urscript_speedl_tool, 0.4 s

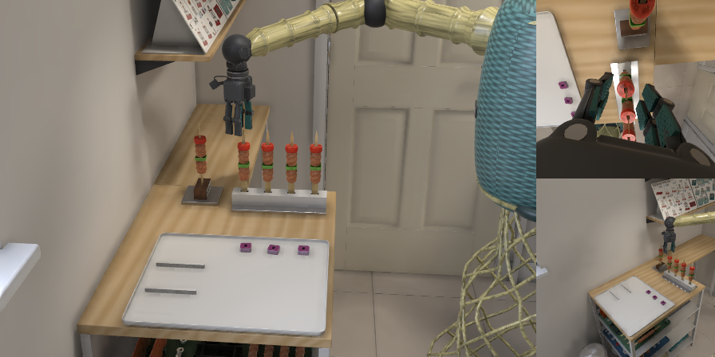R -89 789 2018, 0 100 0, 46 0 89, 50. Base. Camera 1049, 0 43 90, 100 0 0

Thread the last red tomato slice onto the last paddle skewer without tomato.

speedl(in_tool([-0.099, 0.092, -0.171, 0.00, 0.00, 0.00]), a=5)
rq_move(141)
set_base([0.000, 0.000, 0.000])
